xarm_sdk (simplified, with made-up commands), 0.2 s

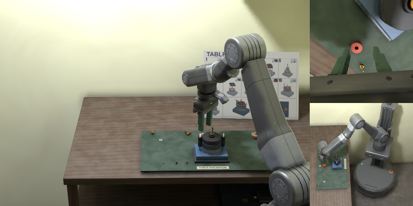R 453 -440 943, 0 0 -100, 31 95 0, 45. Camera 20 1298 1965, 31 -83 -46, -94 -35 0
arm.set_servo_cartesian([452.7, -440.4, 942.5, 179.8, -0.1, 161.8])
arm.set_gripper_position(346)

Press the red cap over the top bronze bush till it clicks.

arm.set_servo_cartesian([461.0, -454.6, 914.3, 180.2, -0.1, 160.3])
